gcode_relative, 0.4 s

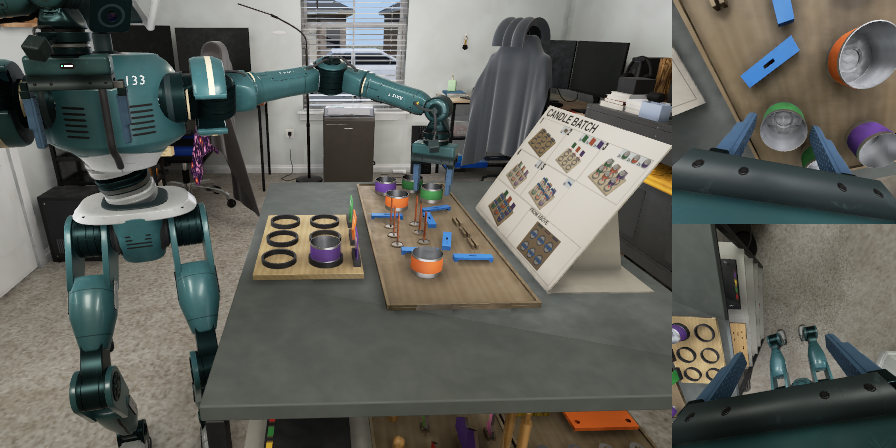R 416 1 275, 0 0 -100, 0 -100 0, 110. L 170 758 41, -1 0 -100, -72 -70 0, 74. Base. Camera 1223 153 430, -88 28 -38, 30 95 0

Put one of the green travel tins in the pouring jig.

T2 G91 G1 X0.2 Y0.1 Z-6.4
